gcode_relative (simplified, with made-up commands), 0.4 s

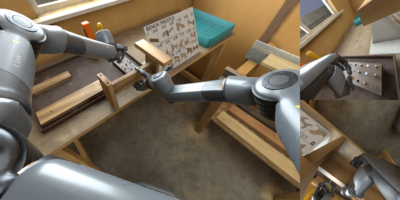R 620 237 962, 54 84 -1, -1 -1 -100, 63, tips 17 10 124, 27 90 125, 6 90 125, -16 90 121. L 735 391 933, 1 0 -100, -98 -22 -1, 0, tips 17 -36 107, 25 -55 108, 6 -45 63, -13 -42 57. Base. Camera 123 21 1464, 57 17 -80, 29 -96 0

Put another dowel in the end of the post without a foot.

T1 G91 G1 X4.2 Y8.7 Z-5.3 A0.0 B0.0 C0.0 S48.4
T1 M100 (ring) 0.0 -0.9 -0.1
